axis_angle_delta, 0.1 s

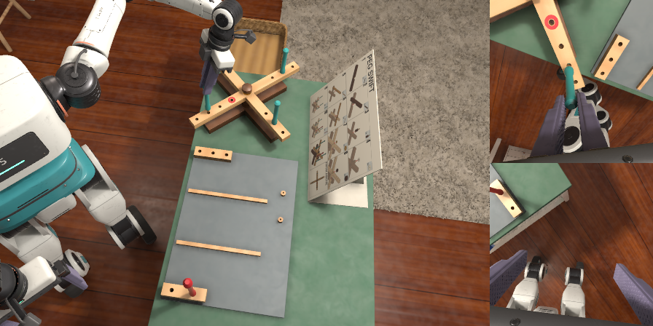R 436 -61 328, 0 0 -100, 0 -100 0, 128. L 113 557 226, -8 -28 -96, 96 -27 0, 17. Base. Camera 766 149 1172, -35 31 -88, 63 78 2

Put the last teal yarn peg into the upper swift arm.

left position: 0.1 0.0 -0.1; rotation: -0.41 -0.80 0.43 0.1; gripper: 0.0
